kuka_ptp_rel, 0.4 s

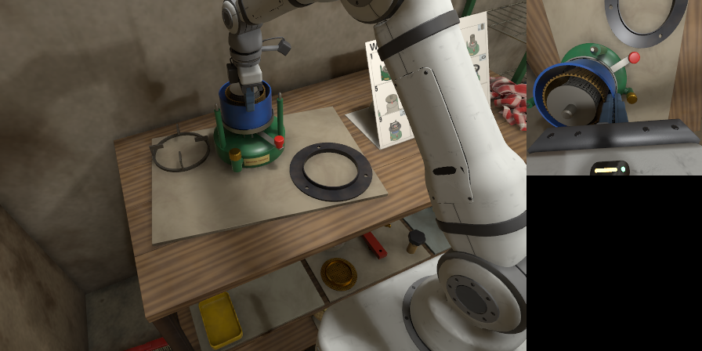R joints -11 36 83 0 60 -69, 659 118 198, 2 1 -100, -98 18 -1, 2. Torso joints 478. Base. Camera -30 349 697, 65 -24 -72, -39 -92 -5

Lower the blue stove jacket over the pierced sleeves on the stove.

PTP_REL {A1 0.02, A2 0.44, A3 0.30, A4 0.01, A5 -0.73, A6 -0.03}
GRIP(0.4)
